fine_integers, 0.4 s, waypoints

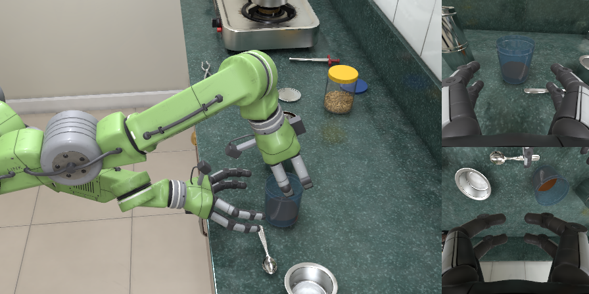R 792 -166 201, 40 2 -92, -4 100 0, 26, tips 18 -21 131, 18 21 130, -18 21 130, -18 -21 130. L 725 -76 64, 96 6 -26, 6 -100 0, 114, tips 18 65 147, 18 -65 147, -18 -65 147, -18 65 147. Camera 572 -867 864, 9 77 -63, 99 -11 0
79222,-16564,20105,-517,27340,115,2557,1842,-2065,13087,1842,2092,13046,-1842,2092,13046,-1842,-2093,13045,72467,-7553,6378,-24614,-779,-18856,11428,1842,6502,14683,1842,-6527,14691,-1842,-6528,14690,-1842,6495,14681

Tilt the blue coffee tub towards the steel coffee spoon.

79231,-16578,20093,-515,27344,120,2518,1842,-2074,13055,1842,2103,13038,-1842,2103,13038,-1842,-2105,13037,77428,-7450,5232,-24659,-666,-18873,10136,1842,5924,14682,1842,-5690,14694,-1842,-5691,14694,-1842,5667,14682
